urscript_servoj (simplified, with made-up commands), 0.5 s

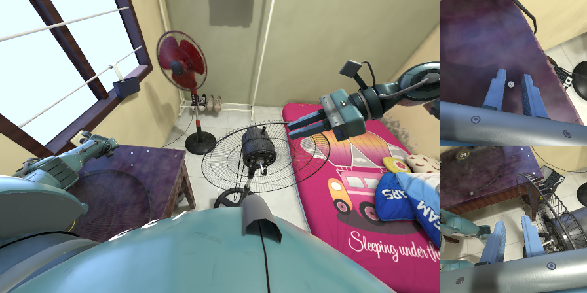R joints 88 61 -82 112 -54 58 -48, 419 -113 1139, 0 77 -64, 100 0 0, 24. L joints 38 48 -47 27 38 -32 -125, 485 707 778, 33 54 -77, 85 -53 -1, 23. Torso joints 471. Base. Head 11 49. Camera 106 16 1396, 65 13 -75, 20 -98 0
right: servoj([1.5274, 1.0708, -1.4346, 1.9576, -0.9395, 1.0164, -0.8381])
right: rq_move(200)
left: servoj([0.6711, 0.8350, -0.8162, 0.4787, 0.6597, -0.5589, -2.1853])
left: rq_move(202)
set_torso([0.471])
set_base([0.000, 0.000, 0.0000])
set_head([0.2005, 0.8496])

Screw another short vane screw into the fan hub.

left: servoj([0.7031, 0.7846, -0.8149, 0.3699, 0.6795, -0.5108, -2.2437])
set_base([0.000, 0.000, 0.0001])
set_head([0.2012, 0.8468])
